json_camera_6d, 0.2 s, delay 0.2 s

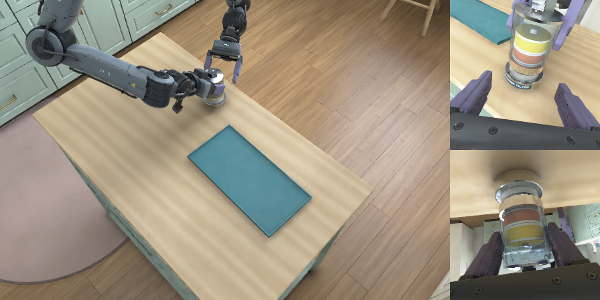R -44 -216 1256, 45 -16 88, -82 -47 33, 67. L -17 -256 1335, -24 96 -16, -96 -22 16, 94. Base. Camera 1036, -3 -54 -84
{"right": {"position": [-0.044, -0.216, 1.256], "rotation": [-0.362, 0.866, 0.344, -0.818, -0.472, 0.330], "gripper": 0.067}, "left": {"position": [-0.017, -0.256, 1.335], "rotation": [-0.122, -0.192, -0.974, -0.963, -0.215, 0.163], "gripper": 0.094}, "base": [0.000, 0.000, 0.000]}

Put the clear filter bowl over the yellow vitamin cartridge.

{"right": {"position": [-0.043, -0.208, 1.268], "rotation": [-0.361, 0.868, 0.341, -0.818, -0.470, 0.331], "gripper": 0.047}, "left": {"position": [-0.017, -0.256, 1.335], "rotation": [-0.122, -0.192, -0.974, -0.963, -0.215, 0.163], "gripper": 0.094}, "base": [0.000, 0.000, 0.000]}
